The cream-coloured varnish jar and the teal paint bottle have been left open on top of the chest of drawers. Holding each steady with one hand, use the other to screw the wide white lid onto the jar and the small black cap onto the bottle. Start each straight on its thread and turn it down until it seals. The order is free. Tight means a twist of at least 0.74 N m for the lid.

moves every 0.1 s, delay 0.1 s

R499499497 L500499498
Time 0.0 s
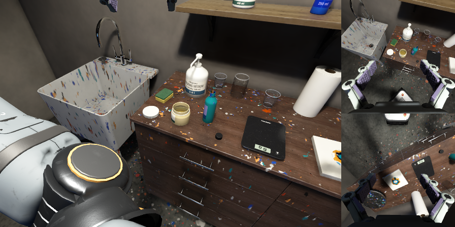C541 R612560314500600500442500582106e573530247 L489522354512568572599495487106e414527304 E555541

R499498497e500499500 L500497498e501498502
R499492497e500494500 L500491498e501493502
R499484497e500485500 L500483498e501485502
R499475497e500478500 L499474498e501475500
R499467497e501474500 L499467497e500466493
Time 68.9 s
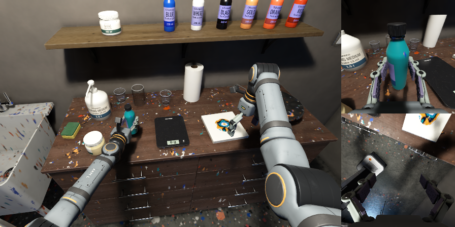C542 R570627365500600500589500546106e560582284 L451656407507516598600500493048e430625274 E521542

L470506500499477500500
L473507499499478500500
L477510497500481500500
L482512497500484500500
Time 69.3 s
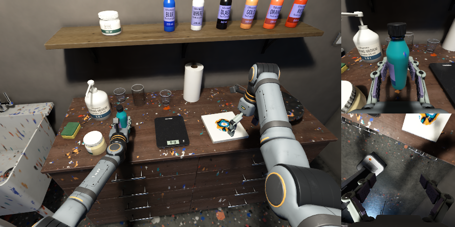C542 R570627365500600500589500546106e559582284 L442659408484517597599500516048e434626275 E521542

L488516497500488500500
L493517497
L497516497500496501500
L499514497
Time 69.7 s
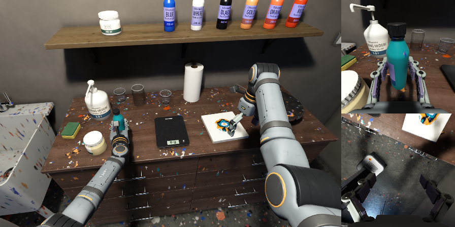C542 R570627365500600500589500546106e559582284 L438664407474517595596500526048e438627277 E521542

L500509498
L501505498500500500500
hold
hold
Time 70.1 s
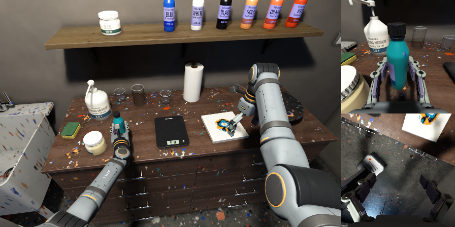C542 R570627365500600500589500546106e559582284 L438667407474517595596500527048e439627278 E521542

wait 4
R501499497 L501497498
hold
hold
hold
L501498498500500500530
R501498497
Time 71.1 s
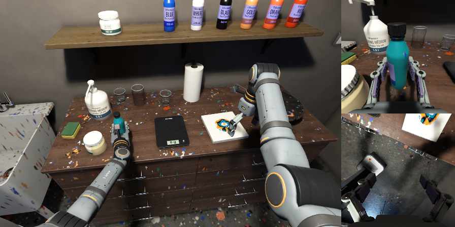C542 R570627365500600500589500546106e559582284 L438667407474517595596500527049e439627278 E521542

hold
hold
hold
hold
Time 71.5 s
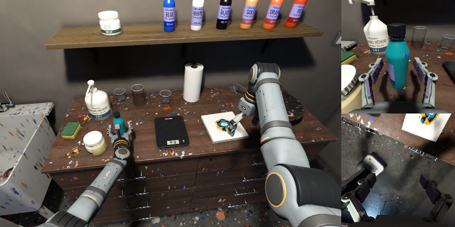C542 R570626365500600500589500546106e559582284 L438667407474517595596500527078e439627278 E521542

L501497497
L502495493
L504492487500500500513
L506488479
L508482470500500500528
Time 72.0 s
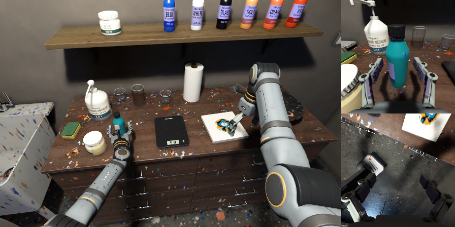C542 R570626365500600500589500546106e559582284 L439666404474518595596500527078e438628275 E521542

L511477460
L512474456
L512474456
L510477462
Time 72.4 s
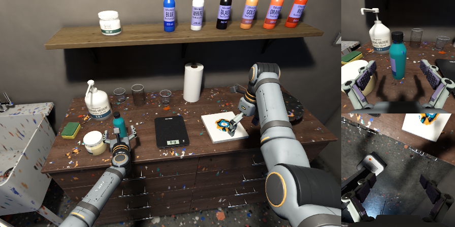C542 R570626365500600500589500546106e560582285 L443659392474518595596500527106e433629263 E521542

L508481471
L506487480
L503492489
hold
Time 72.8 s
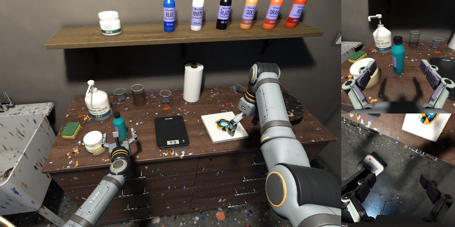C542 R570626365500600500589500546106e560582285 L445655385474518595596500527106e431629256 E521542

hold
hold
hold
hold
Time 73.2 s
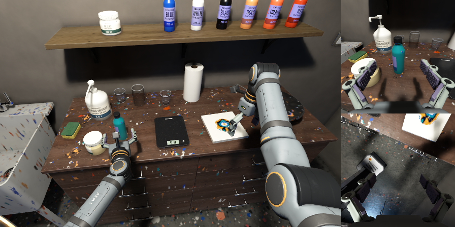C542 R570626365500600500589500546106e559582284 L445655385474518595596500527106e431629256 E521542

hold
hold
hold
hold
